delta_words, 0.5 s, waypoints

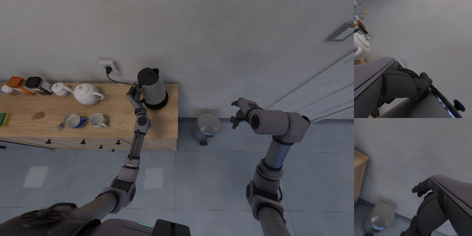R 271 546 231, 0 100 0, 20 0 98, 96, tips 15 -12 123, 26 105 124, 5 106 125, -16 106 122, -40 102 103. L -214 593 432, 31 -14 94, 94 17 -28, 0, tips 54 -57 104, 21 -41 67, 5 -40 64, -11 -37 59, -27 -36 55. Base. Camera 801, 0 93 37, 100 0 0

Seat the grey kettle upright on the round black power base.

R left 1 away 1 tipaway 0 L left 1 down 3 away 2 tipright 1t476475484i501496484m500493497r499493498l499495493
